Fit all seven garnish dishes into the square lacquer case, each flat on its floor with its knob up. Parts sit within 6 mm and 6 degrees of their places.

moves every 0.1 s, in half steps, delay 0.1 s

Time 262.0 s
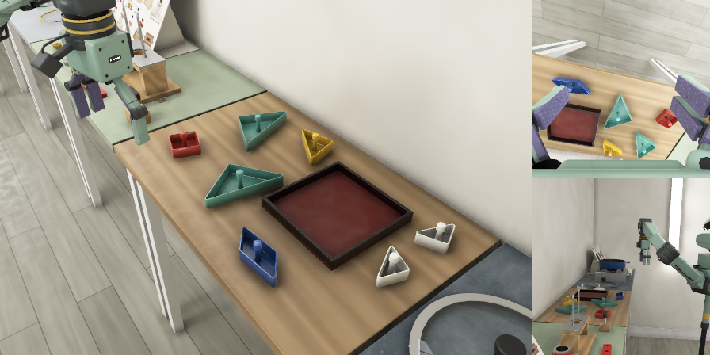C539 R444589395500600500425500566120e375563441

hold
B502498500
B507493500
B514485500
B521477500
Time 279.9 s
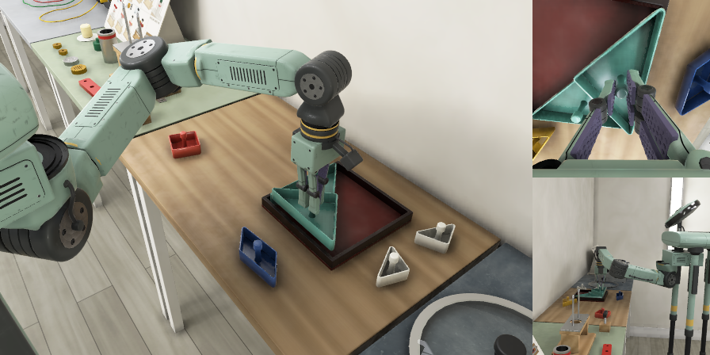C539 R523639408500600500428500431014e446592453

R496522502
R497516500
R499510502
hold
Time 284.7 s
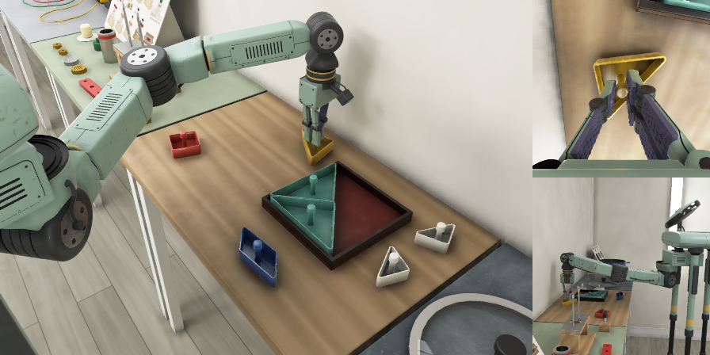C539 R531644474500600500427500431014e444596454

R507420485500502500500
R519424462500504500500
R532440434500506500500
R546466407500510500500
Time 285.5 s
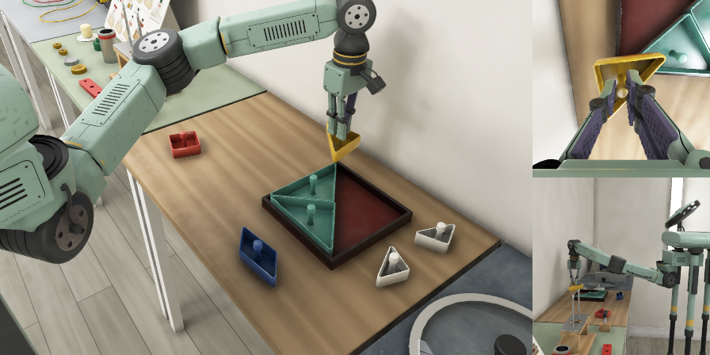C539 R544626446500600501419500441013e458586446

R555500381498516499500
R552504389500514500500
R545512404499510502500
R532528431497506500500
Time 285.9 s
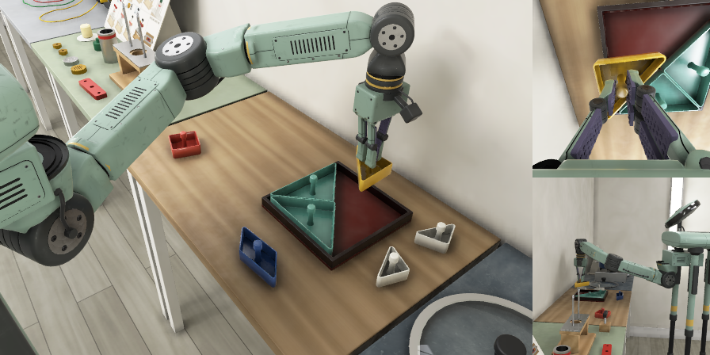C539 R555626422500600501414500450013e470586438

R517542461498504499500
R508540483
R504528495
R500514500
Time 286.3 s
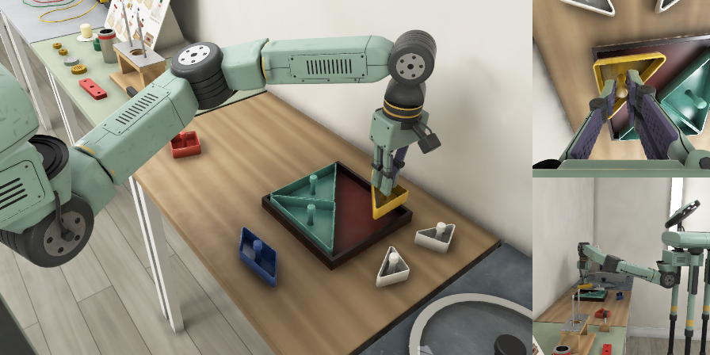C539 R558634415500600500412500452013e472589438

hold
hold
hold
R500504500500502500500
R501512498
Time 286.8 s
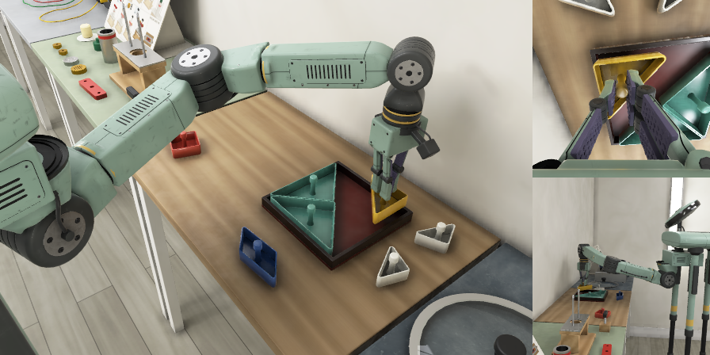C539 R558635415500600500412500452013e472590438

R501520498
R501524498
R502526501
R502524501
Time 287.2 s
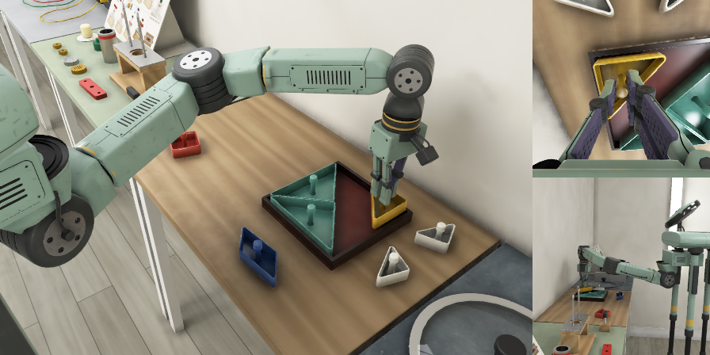C539 R558639414500600500412500453013e472592438

R502518501
R500510500
hold
R500500500
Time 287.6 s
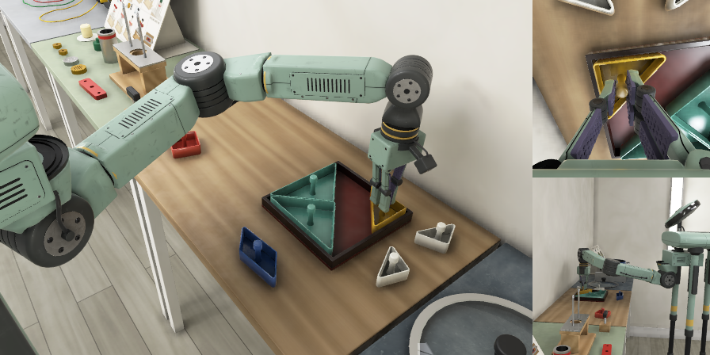C539 R559643414500600500412500453013e472594439

hold
hold
R500500500500500500510
hold
hold
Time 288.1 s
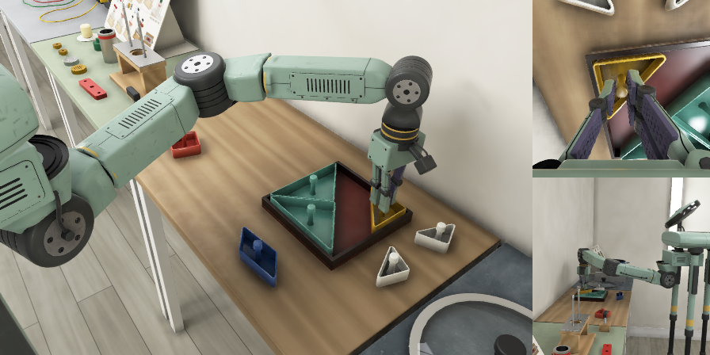C539 R559643414500600500412500453019e472594439

hold
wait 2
R500486500500500500508
R500468497
R500450490
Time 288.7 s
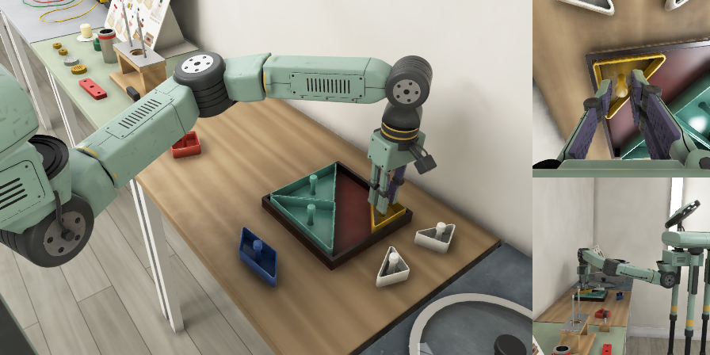C539 R559642415500600500412500453024e472593439

R498446476
R495460444
R492480411
R492496386
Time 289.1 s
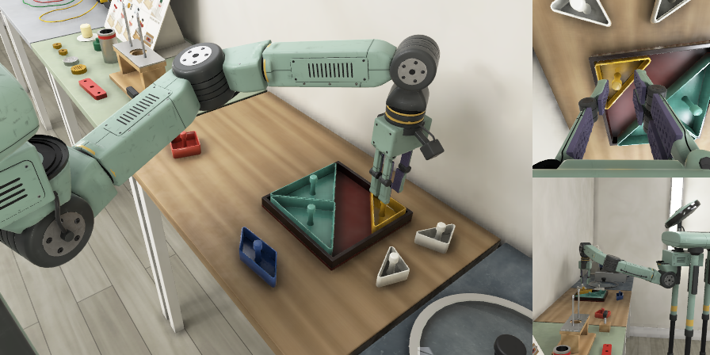C539 R558632409500600500412500452032e473588436

R490500374
R489510389
R491522416e526512479
R495528451
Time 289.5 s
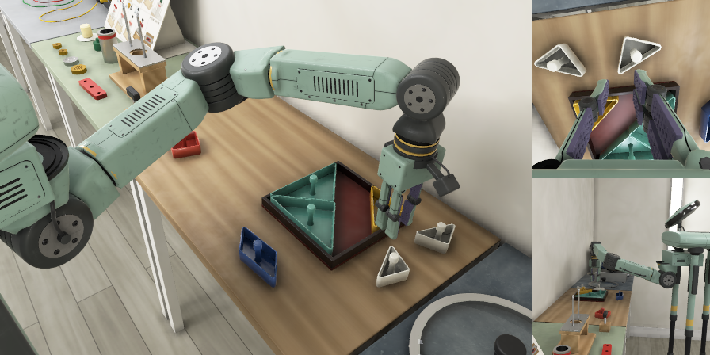C539 R556633383500600501412500453032e480587429

R499526479
R499514494
hold
R500500500
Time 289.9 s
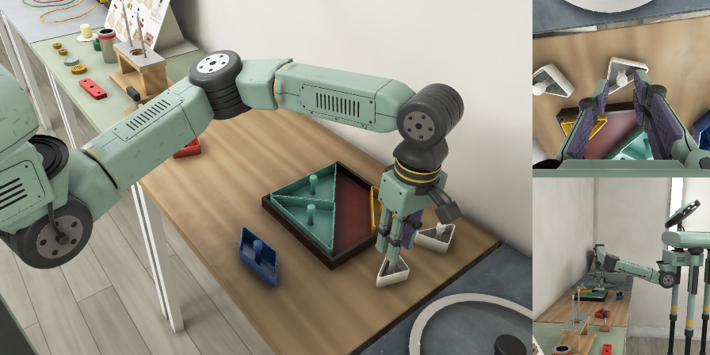C539 R555637379500600500412500453032e481589429

hold
R500502500
R500512500
R500522500
R500530500
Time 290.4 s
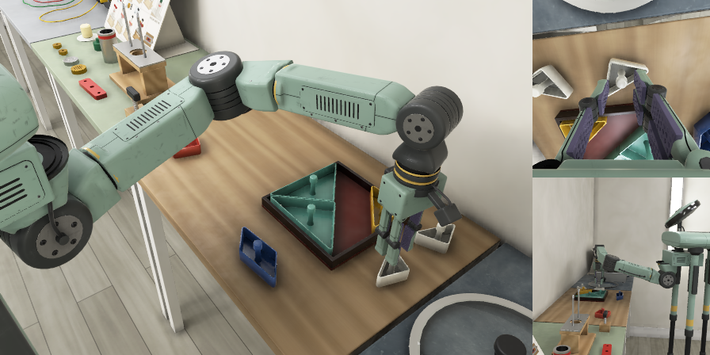C539 R555639379500600500412500453032e481590429

R500530500500500500495
R500522500
R500514500500500500469
R500508500
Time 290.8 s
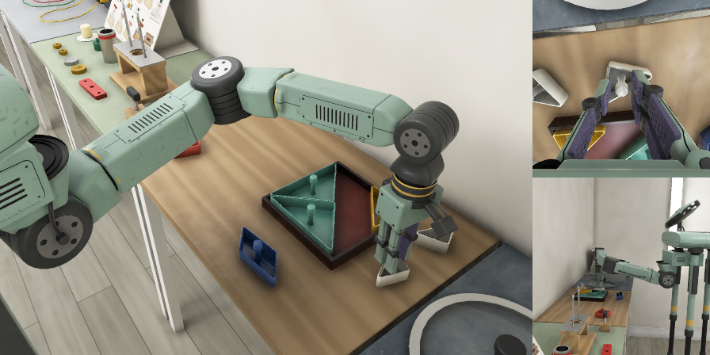C539 R555644379500600500412500453023e482592430

R500504500
hold
hold
R500486500
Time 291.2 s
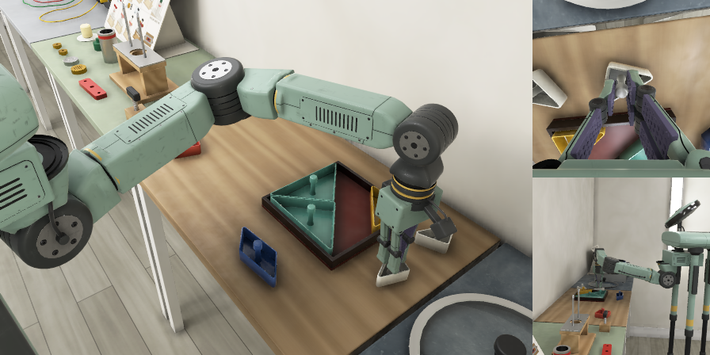C539 R555645379500600500412500452014e482593430

R500468500
R500440500500496500500
R499422502500488500500
R496424502500472500500
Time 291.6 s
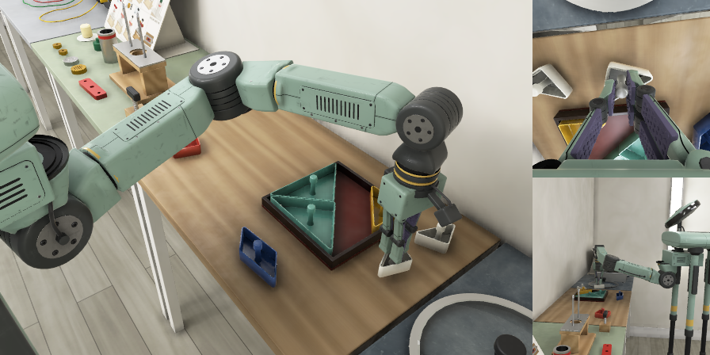C539 R555634379500600500414500449013e481587429

R494442505500454500500
R491468508500436500500
R489488512500422500500
R486498515500418500500
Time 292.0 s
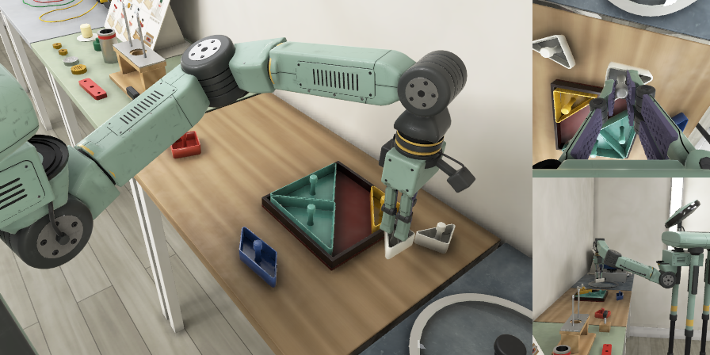C539 R553626380500600500442500418013e478581428

R482498517500416500500
R479500521500414500500
R476500522499416502500
R473500525499416502500e468484519
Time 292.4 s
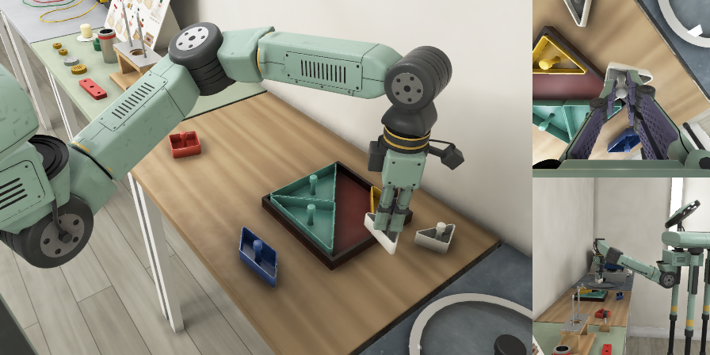C539 R549626384500600500500500400013e473577431

R471498525500416500500e473504525
R471498525502416501500e473506525
R473500525502416501500e471494518
R476500522500416500500e477500517
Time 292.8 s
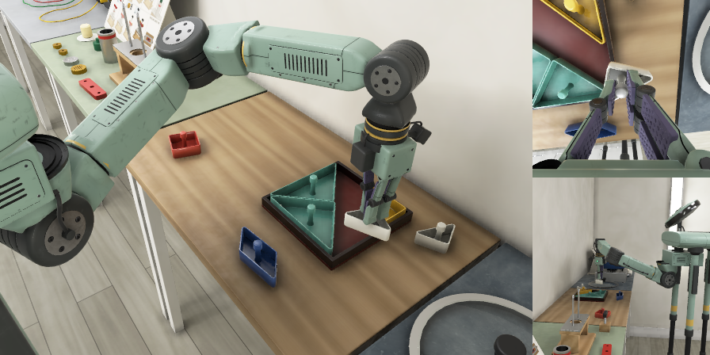C539 R544626389500600500550500413013e468577435

R479500521500414500500e478506519
R482500517499414502500e480498513
R485500513499416502500e486506512
R487504510500422500500e490508510
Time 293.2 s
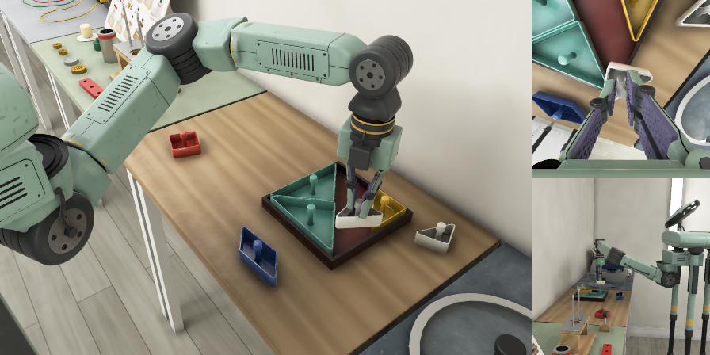C539 R540626393500600500591500458013e463576439

R491512508500432500500e490502507
R494528505500450500500
R496542502500470500500
R499542502500486500500
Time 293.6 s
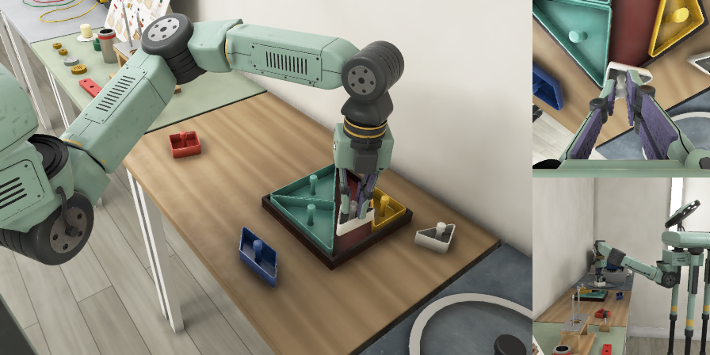C539 R538631394500600500600500502013e461578441

R500528500
R500512500
hold
hold
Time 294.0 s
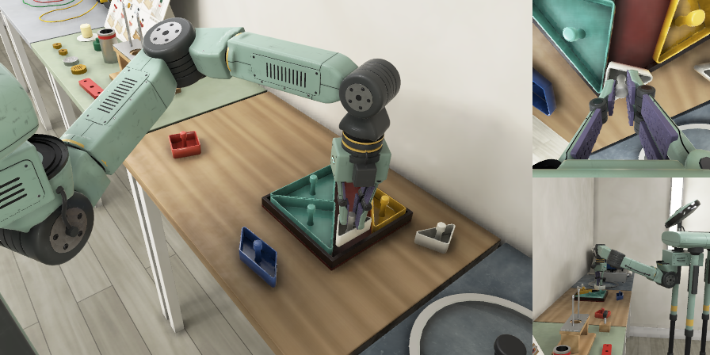C539 R538635395500600500600500504013e461579442

hold
R499506502500498500500
R498514503500496500500
R498522503
R499526502
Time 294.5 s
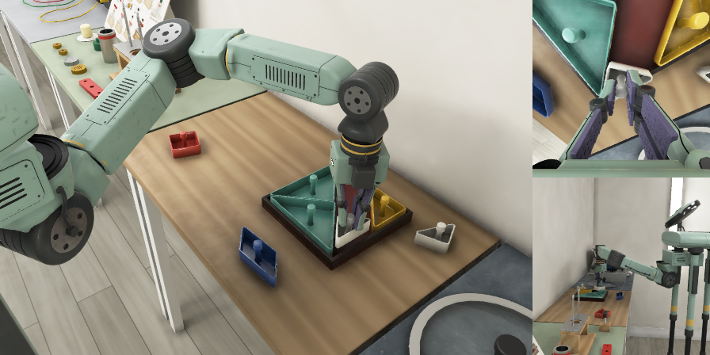C539 R538637395500600500600500505013e461580442

R498528499
R500526497
R500516497
R500510497
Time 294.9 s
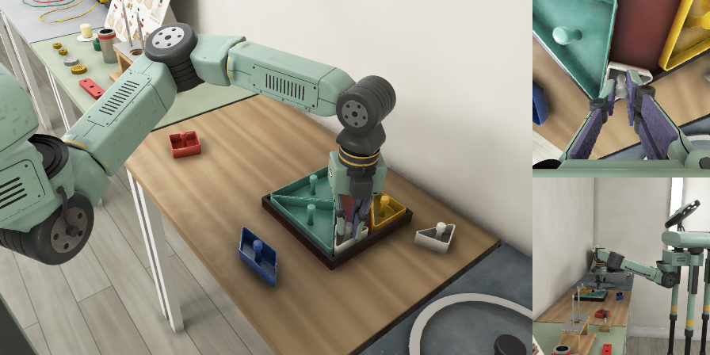C539 R538642395500600500600500505013e461582443

R500504500
hold
hold
hold
R500500500500500500511
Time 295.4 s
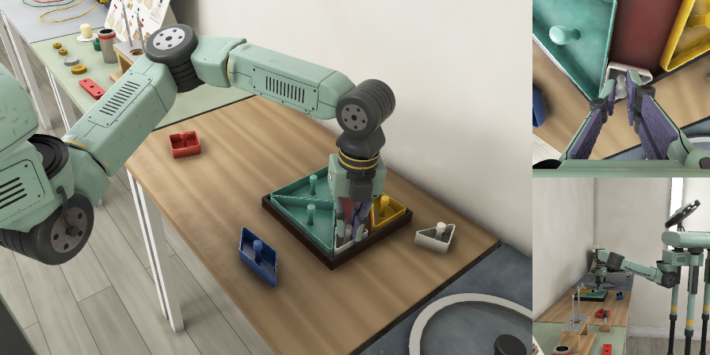C539 R538643395500600500600500505013e461583443

hold
hold
hold
hold
